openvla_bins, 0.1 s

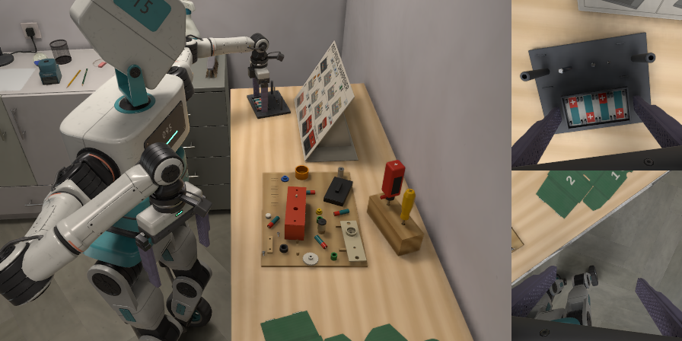R -158 187 1020, 3 77 64, -65 50 -57, 128. L 19 -287 2012, 3 77 64, 26 61 -75, 116. Base. Camera 1094, -3 -77 -64

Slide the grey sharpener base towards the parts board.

128 128 128 128 128 128 255 127 128 128 128 128 128 185 128 128 128
